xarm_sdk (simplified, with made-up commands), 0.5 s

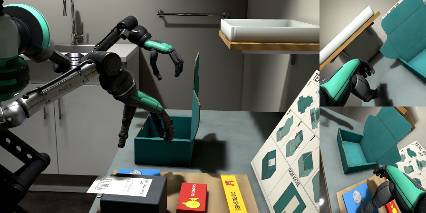R 501 -201 911, 0 0 -100, 81 58 0, 96, tips 15 -12 123, 21 105 124, 3 106 126, -13 107 122, -28 104 102. L 548 250 983, 25 -5 -97, -95 20 -25, 46, tips 15 -16 124, 21 -77 125, 4 -78 125, -13 -78 121, -28 -80 109. Base. Camera 583 -1133 1245, -4 96 -26, 100 5 1
right.set_servo_cartesian([501.3, -200.7, 910.9, 179.9, 0.0, 125.8])
right.set_gripper_position(850)
right.move_thumb(14.8, -11.8, 123.1)
right.move_index(20.7, 105.3, 124.3)
right.move_middle(3.5, 106.1, 125.6)
right.move_ring(-12.6, 106.5, 121.6)
right.move_little(-27.8, 104.1, 102.4)
left.set_servo_cartesian([548.5, 250.0, 982.9, -165.6, 0.3, -101.9])
left.set_gripper_position(409)
left.move_thumb(14.8, -16.2, 123.9)
left.move_index(21.2, -77.2, 125.0)
left.move_middle(4.1, -77.6, 125.0)
left.move_ring(-12.7, -78.3, 121.4)
left.move_little(-27.8, -79.6, 108.9)
base.move(0.0, 0.0, 0.0)

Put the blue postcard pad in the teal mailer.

right.set_servo_cartesian([491.1, -248.6, 877.0, 180.0, -0.2, 92.9])
right.move_thumb(14.9, -12.0, 123.4)
right.move_index(20.6, 105.4, 124.3)
right.move_middle(3.5, 106.3, 125.6)
right.move_ring(-12.6, 105.9, 121.7)
right.move_little(-27.7, 104.2, 102.5)
left.set_servo_cartesian([548.6, 250.1, 982.8, -165.6, 0.4, -101.9])
left.set_gripper_position(413)
left.move_thumb(14.8, -15.9, 123.9)
left.move_index(21.2, -77.4, 125.0)
left.move_middle(4.1, -77.2, 124.8)
left.move_ring(-12.7, -78.9, 121.4)
left.move_little(-27.3, -80.4, 109.0)
